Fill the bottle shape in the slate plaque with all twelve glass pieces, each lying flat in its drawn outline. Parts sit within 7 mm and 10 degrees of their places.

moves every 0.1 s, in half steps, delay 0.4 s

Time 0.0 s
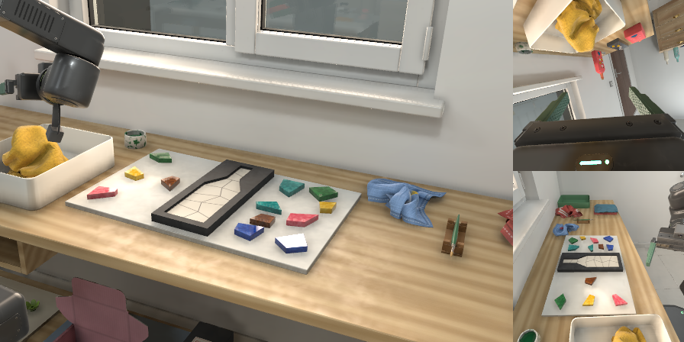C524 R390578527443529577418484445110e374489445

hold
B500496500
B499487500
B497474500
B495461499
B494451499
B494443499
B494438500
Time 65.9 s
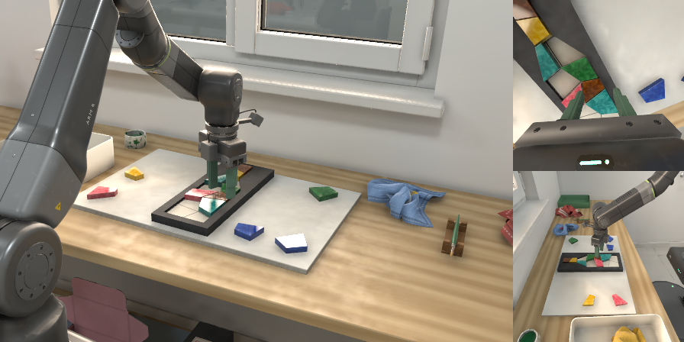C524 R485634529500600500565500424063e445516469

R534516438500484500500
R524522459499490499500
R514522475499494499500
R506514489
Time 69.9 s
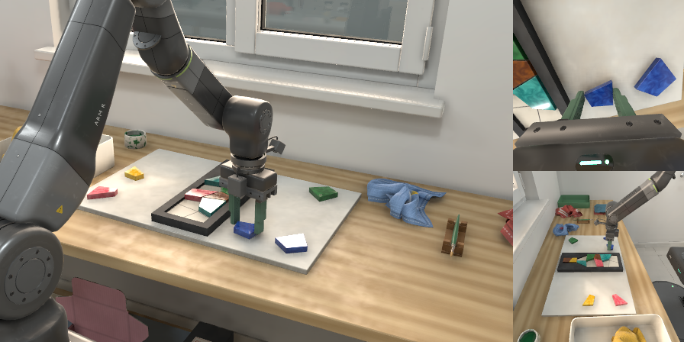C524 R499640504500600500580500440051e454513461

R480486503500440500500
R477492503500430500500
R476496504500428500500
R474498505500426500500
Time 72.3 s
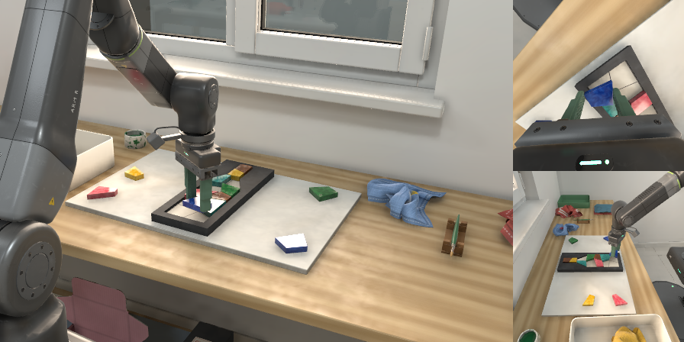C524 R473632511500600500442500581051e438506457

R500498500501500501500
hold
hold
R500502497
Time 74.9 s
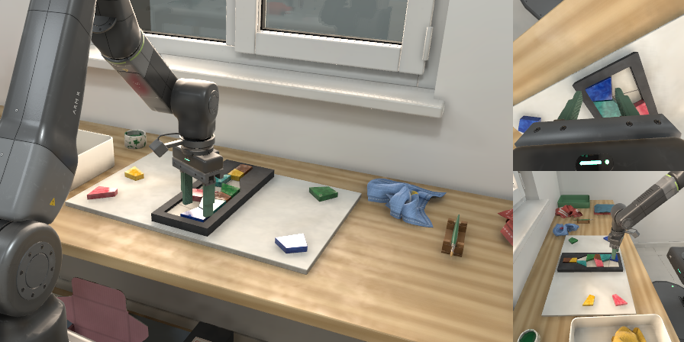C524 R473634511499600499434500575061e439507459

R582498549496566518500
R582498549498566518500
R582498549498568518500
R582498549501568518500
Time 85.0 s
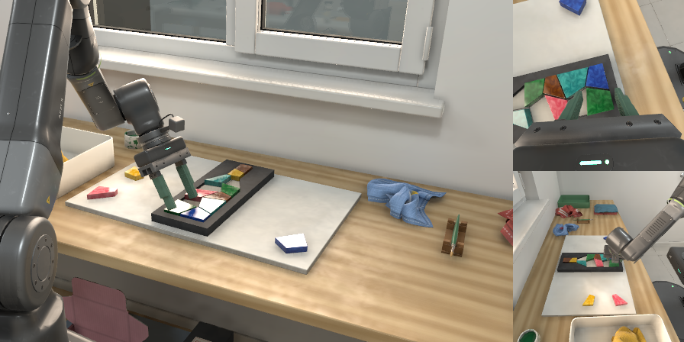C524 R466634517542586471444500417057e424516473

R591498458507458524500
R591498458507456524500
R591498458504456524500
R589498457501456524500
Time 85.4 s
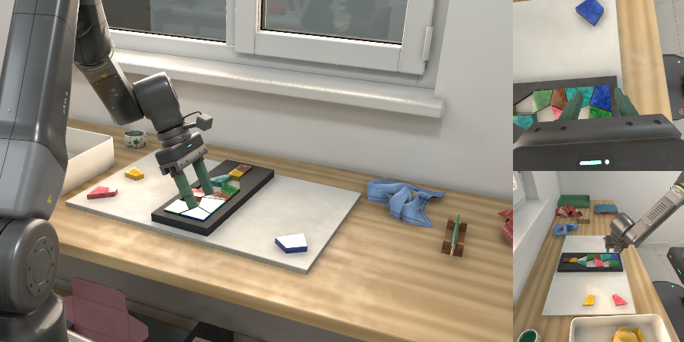C524 R477630511537591484461500408057e431509464

R591500458498454524500
R588504458496456524500
R575512465496462521500
R558520474496470516500
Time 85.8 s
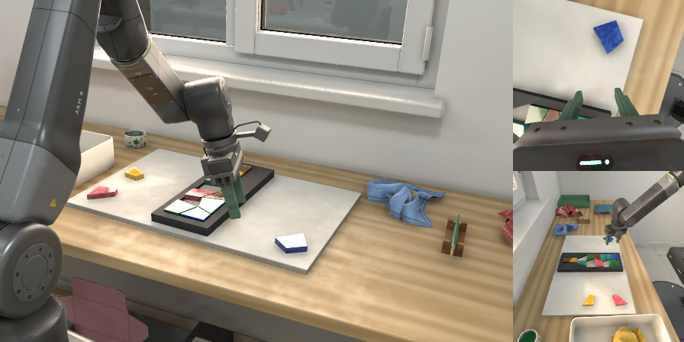C524 R497630502523597498491500400057e444506454

R538524482497480508500
R521524487497488506500
R510516493
R503506497500498500500
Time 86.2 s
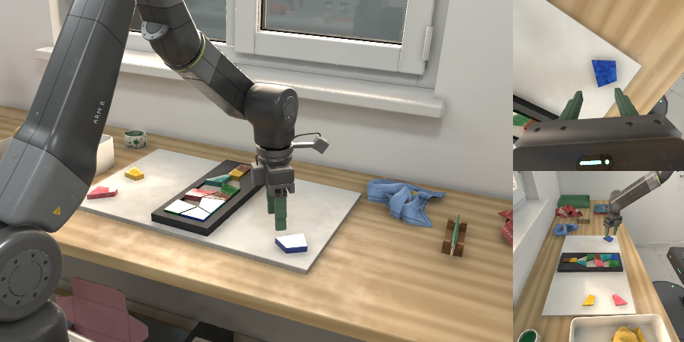C524 R515632494505600501522500402057e459509451

hold
hold
R497498500
hold
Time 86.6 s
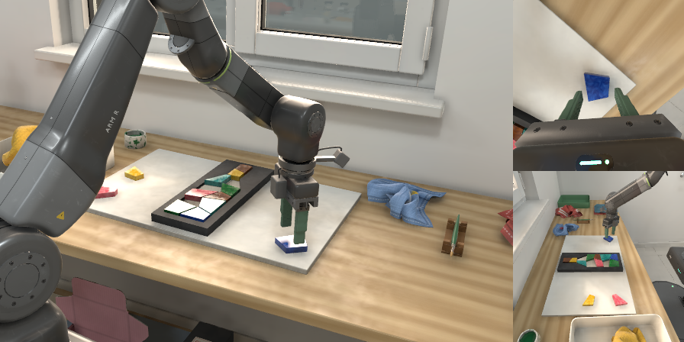C524 R521637491499600500532500405057e466513453

R497498500
R496498501
hold
hold
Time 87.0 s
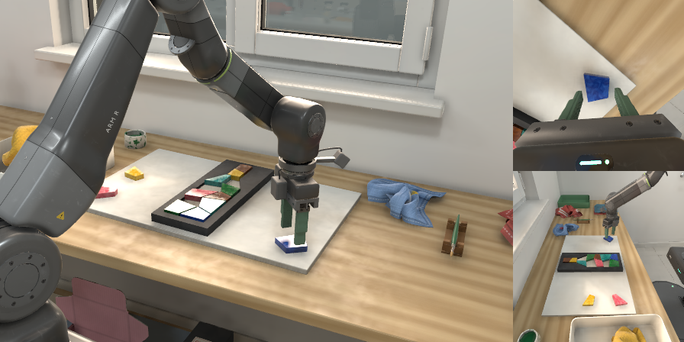C524 R521637491500600500532500405057e466514453

hold
R499508499
R497518497
R496520499
R497514500
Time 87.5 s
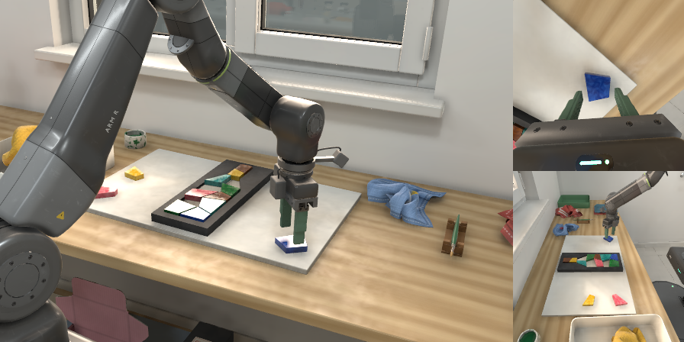C524 R521637491500600500532500405057e465513453

R499510499
R499506499
R499502499
hold
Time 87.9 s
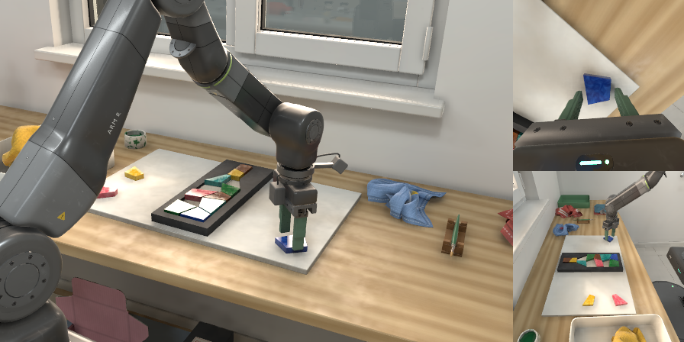C524 R520640491500600500532500405057e467515454

R499498499500500500460
R499498499500500500460
R499498499500500500460
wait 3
R500498500500500500460
R500498500500500500490
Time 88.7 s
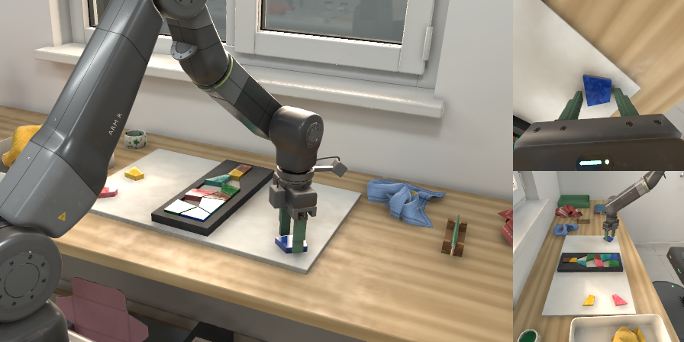C524 R520641491500600500532500405057e467516455

R499498499500500500490
R497498500500500500490
hold
hold
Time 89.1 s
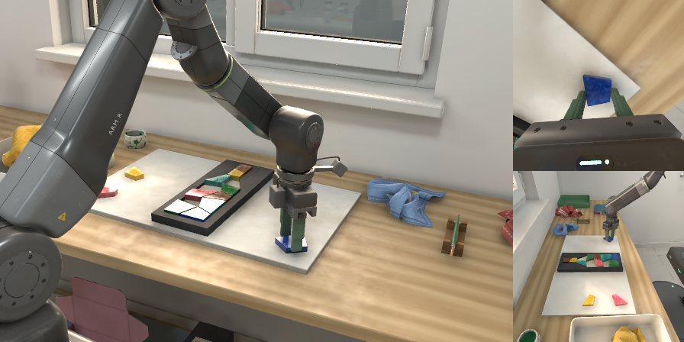C524 R520641491500600500532500405046e467516455

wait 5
R500500497
hold
hold
hold
R499480499500498500500
R496462501500496500500
R490454507501488499500
R484456515500478500500
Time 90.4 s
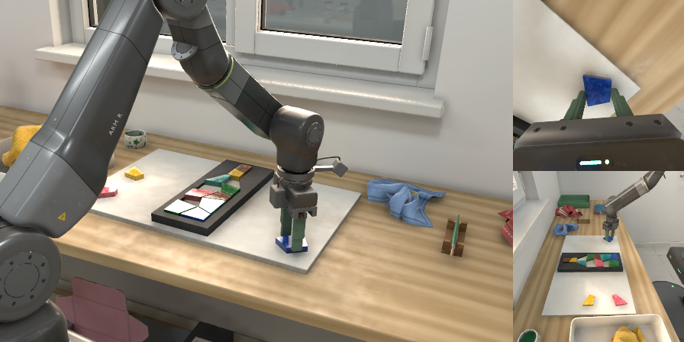C524 R521641491500600500532500405046e467516455

R477464525500464500500
R471474537500450500500
R461486546500436500500
R454492553500426500500
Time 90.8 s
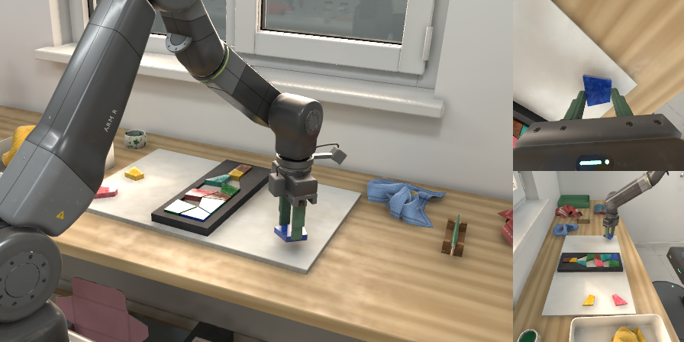C524 R519634492500600500538500408046e465513453

R451496556500420500500
R451496556500420500500
R451498556501420499500
R453498555501420499500
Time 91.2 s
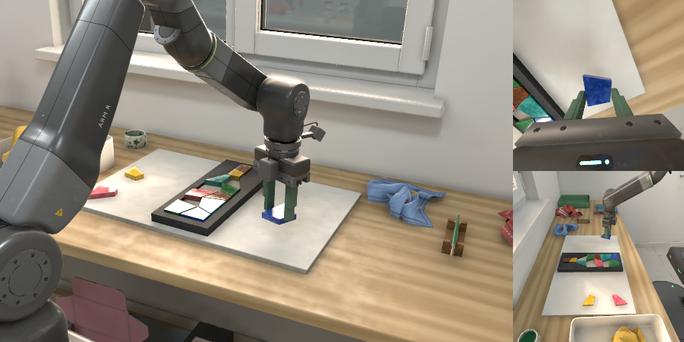C524 R513630501500600500571500430046e460511454

R453498555500420500500
R453498555500422500500
R453498558501422501500
R451498556501420501500
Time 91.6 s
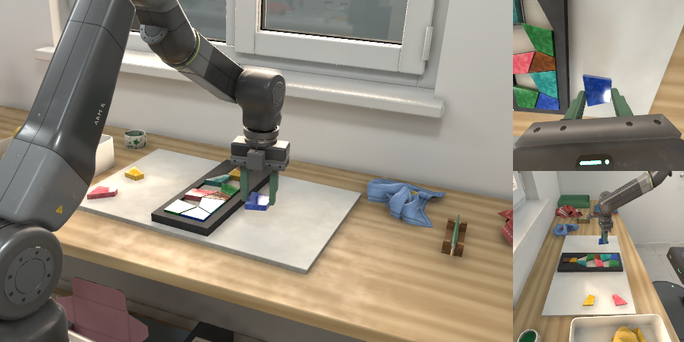C524 R503630513500600500598500482046e454512460

R453498555500420500500
R453500555500420500500
R454500556500420500500
R456500555501422499500
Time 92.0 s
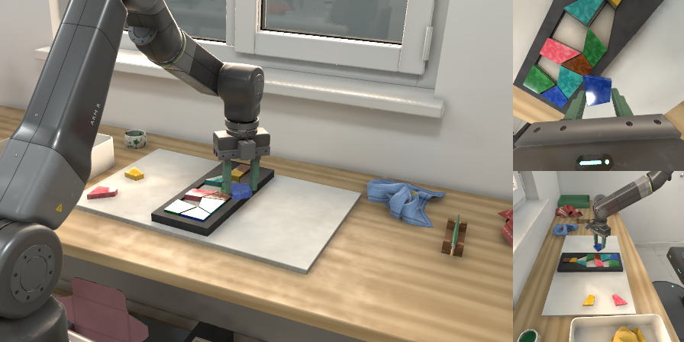C524 R494630526500600500592500540046e450515466

R460506545503434500500
R469510536501448501500
R479514524500464500500
R489514514500480500500
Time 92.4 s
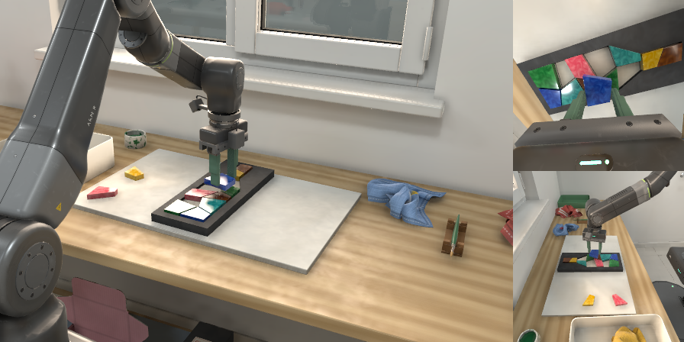C524 R484630538500600499554501584046e445519472

R494508503501490501500
hold
hold
hold
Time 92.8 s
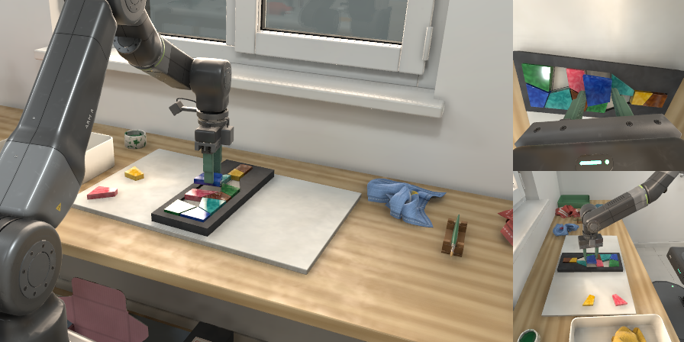C524 R478633545500600500522500598046e442522477

hold
hold
hold
R501500499
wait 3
R500502497
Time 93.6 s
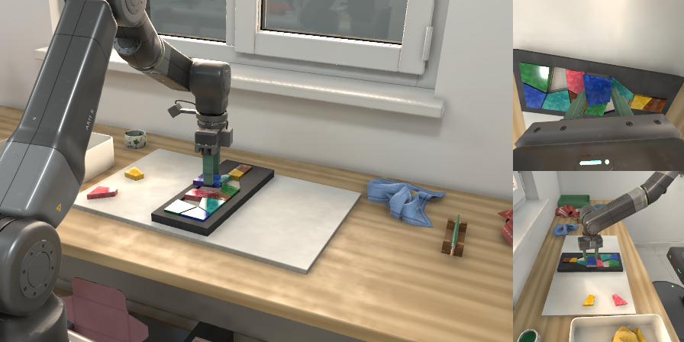C524 R478633546499600500520500598046e442523478

R500506497
R501510499
R500512500
R499510499
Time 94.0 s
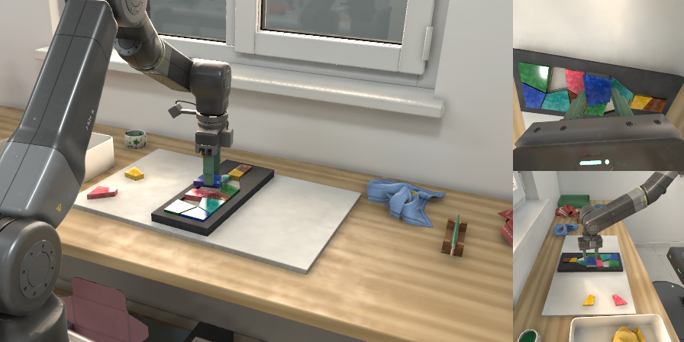C524 R478634546500600500520500598046e442523478

R497508497499500499510
R499504499499500499505
R499502499
hold
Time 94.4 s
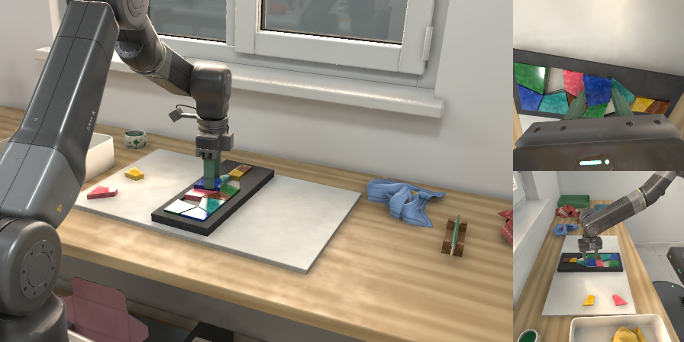C524 R478636546499600500520500598046e442524479

R500498497
hold
hold
hold
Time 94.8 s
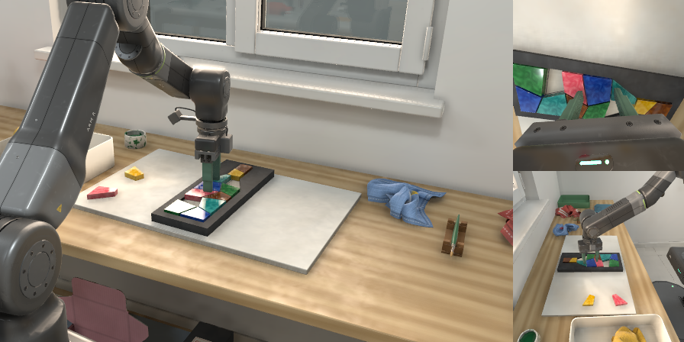C524 R478638546500600499520501598056e442525479

hold
R499488499
R494478500503496500508
R486472506503488500500
R473474510500480500500
R456480518499466499500
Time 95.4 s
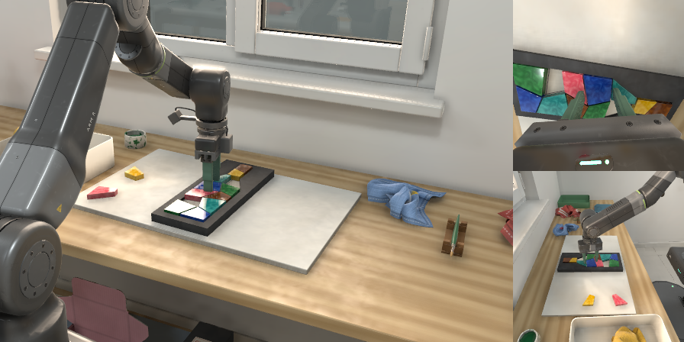C524 R478637546500600499520501598051e442525479

R440486525500454500500
R422492535500440500500
R412494539500430500500
R405498540500426500500
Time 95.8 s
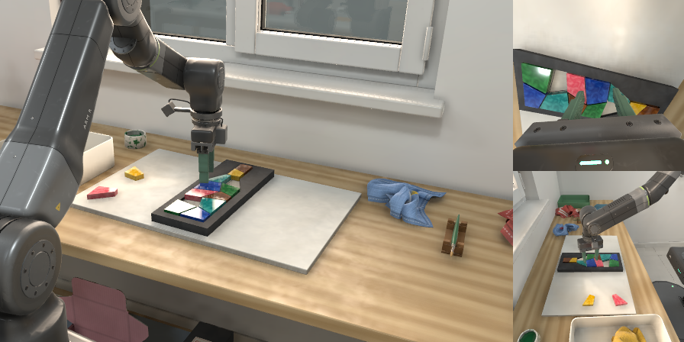C524 R474632548500600500509500600058e440523478

R405498540500426500500
R405500540500426500500
R408502540501428501500
R422510535501438501500
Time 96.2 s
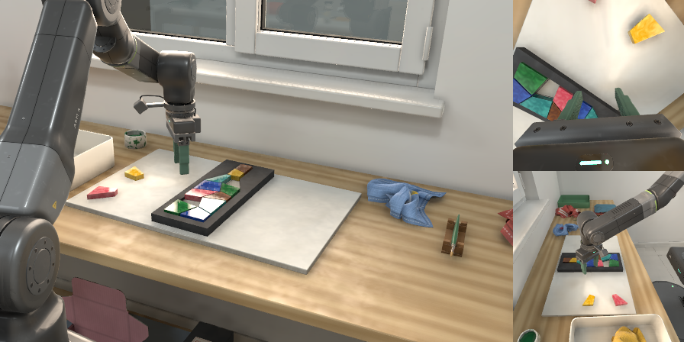C524 R457631556500600500463500593059e432524480

R439518526501450501500
R460524517500466500500
R476524507500480500500
R489514503
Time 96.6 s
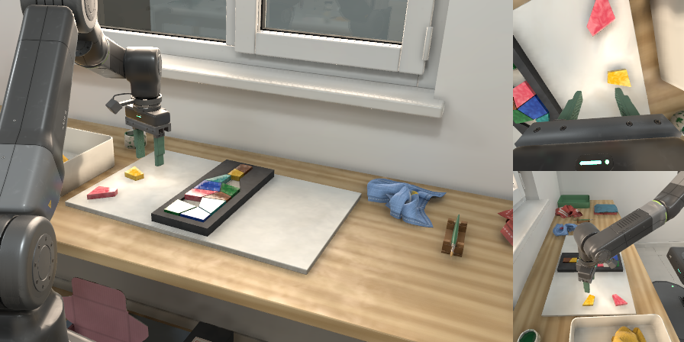C524 R437631565500600500421500561059e421528485

R497502500501498501500
hold
hold
hold
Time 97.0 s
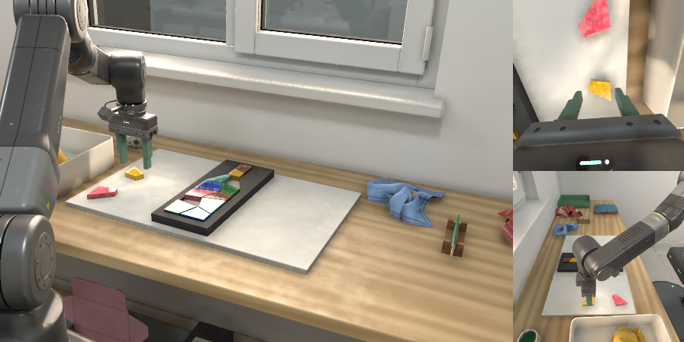C524 R429637569501600500409501542059e416533488

hold
R500508497
R500518497
R501520499
R501514499
R501508499
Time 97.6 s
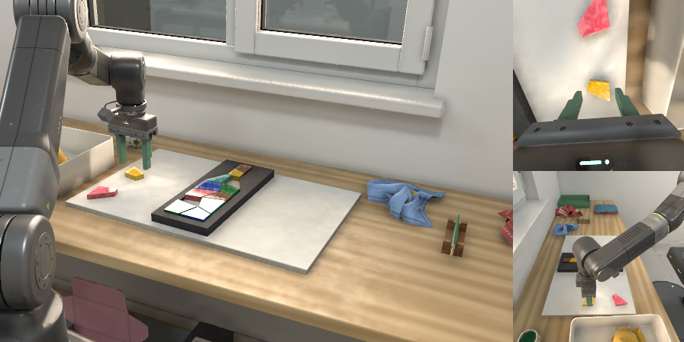C524 R429637569500600500409500542059e416533489

R500504497
hold
hold
R501498499500500500460
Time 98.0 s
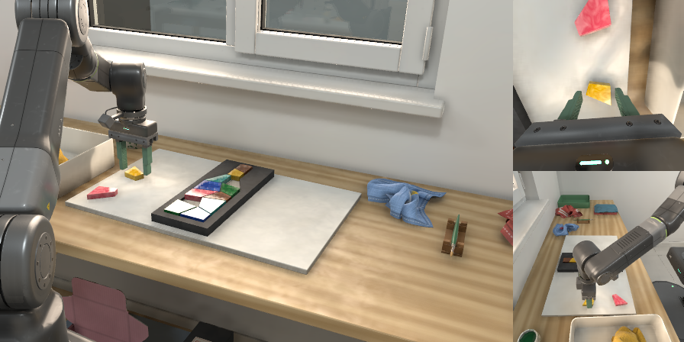C524 R429641569500600500409500542059e416535490

R501498499500500500460
R501498499500500500460
R500498497
R500498497500500500460
R500498497500500500490
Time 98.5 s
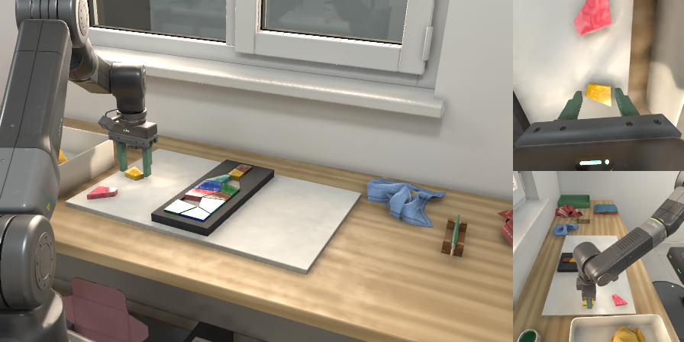C524 R429642569500600500409500542059e416535490

R500498497500500500490
R500498497500500500490
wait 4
R503482497
R504464496500504500500
R507454493501512501500
R510458487500520500500
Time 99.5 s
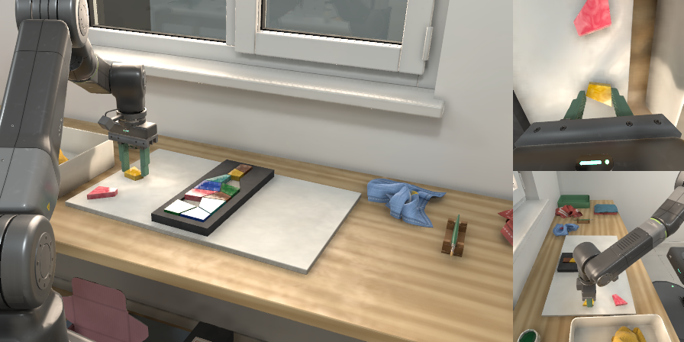C524 R429642569500600500409500542046e416535490

R517466480500534500500
R524476473500548500500
R531486466500562500500
R536490462500572500500
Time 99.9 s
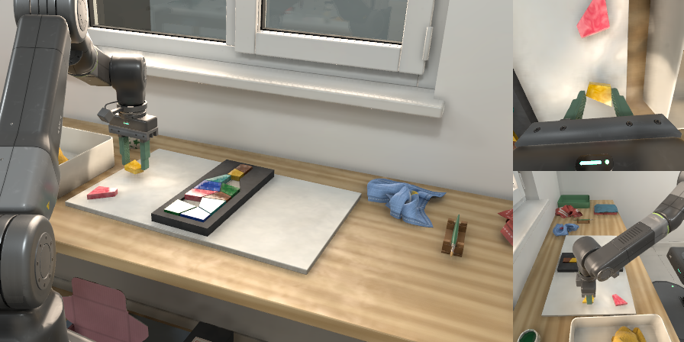C524 R430636569500600500411500545046e417532488

R537494458500576500500
R537496458500576500500
R537498458500576500500
R537498461500576500500
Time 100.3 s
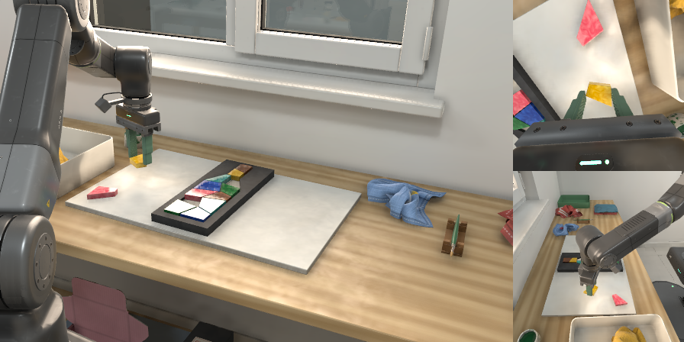C524 R435631563500600500431500572046e419527484

R537498461500578500500
R537498461500578500500
R536498459500576500500
R537498458500576500500
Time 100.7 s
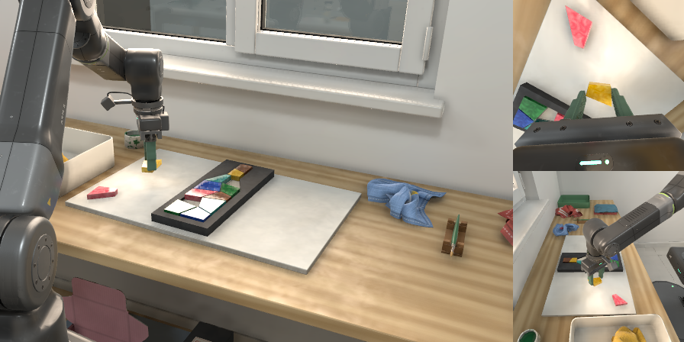C524 R442630555500600500480500598046e423521479

R537498458500576500500
R537498461500576500500
R537498461500576500500
R536498459500578500500
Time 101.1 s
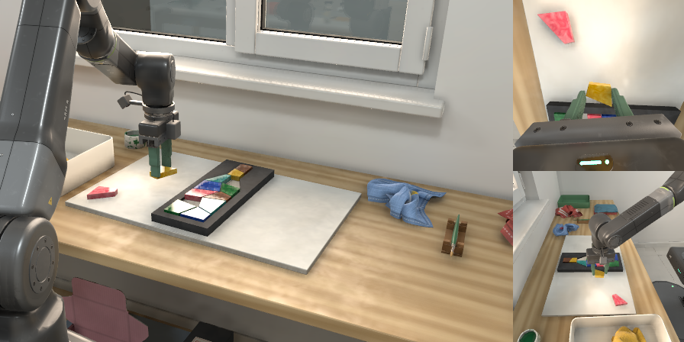C524 R450630547500600500536500593046e427517475

R536498459500578500500
R536502459500574500500
R531506466500564500500
R524510473500550500500
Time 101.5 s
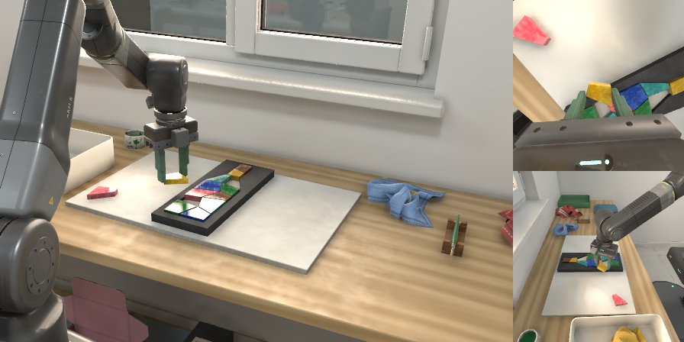C524 R458630538500600500581500559046e431514470

R516512482500534500500
R509512486500520500500
R504508493500510500500
hold
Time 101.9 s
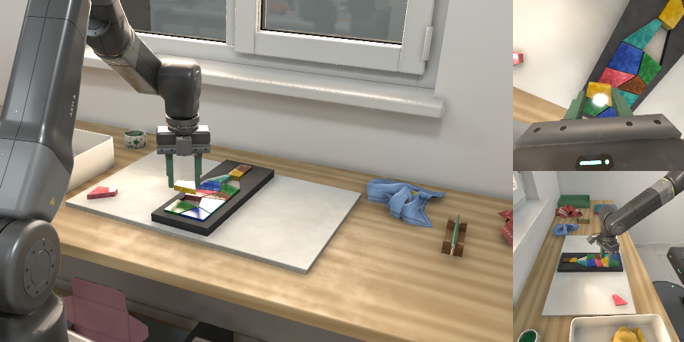C524 R465631530500600500600500510046e434512467

hold
hold
R499502499
R499506499
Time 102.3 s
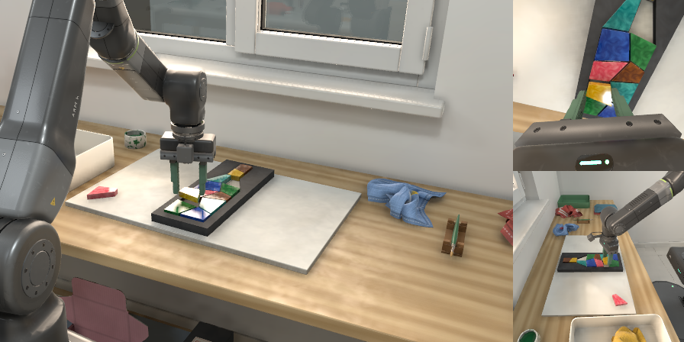C524 R467634527500600500600500492046e436512467

R500510497
R500510497
R500510497
R499510499500500500510
R499506499500500500505
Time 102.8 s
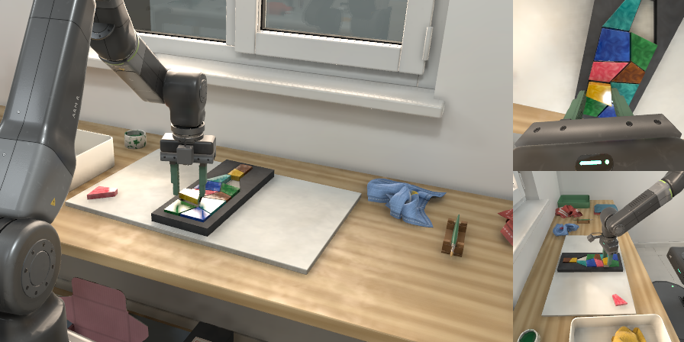C524 R467635527500600500600500492046e436512467

hold
hold
hold
hold
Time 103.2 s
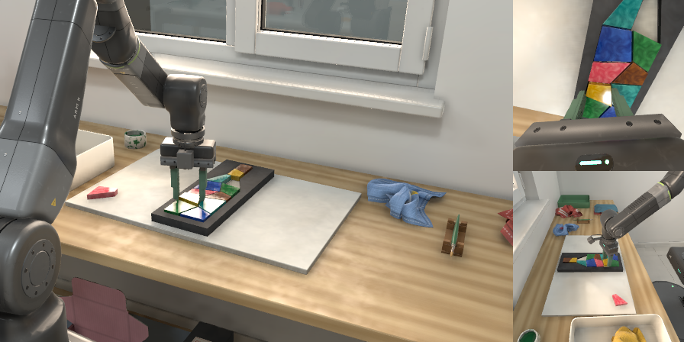C524 R467637527500600500600500492046e436514469

hold
hold
R499488499
R496478499500504500500
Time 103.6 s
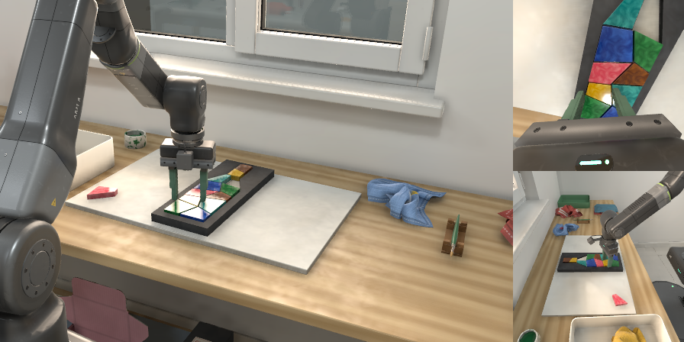C524 R467637527500600500600500492051e436514469

R486472503500510500503
R473474507500518500500
R452480511500530500500
R433486518500540500500
R415492522500552500500
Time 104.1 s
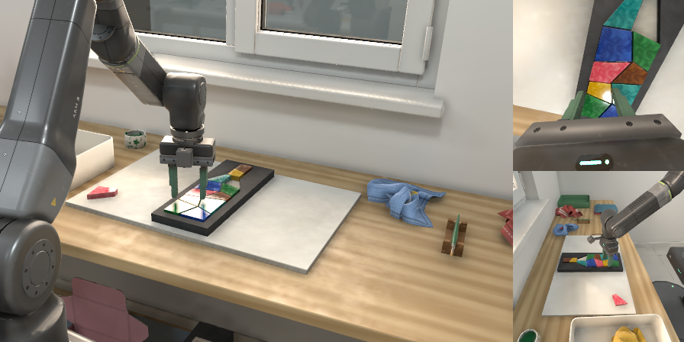C524 R466635527500600500600500491051e435513468

R404494525501560501500
R398496527501564501500
R398498527501564501500
R398502527500566500500
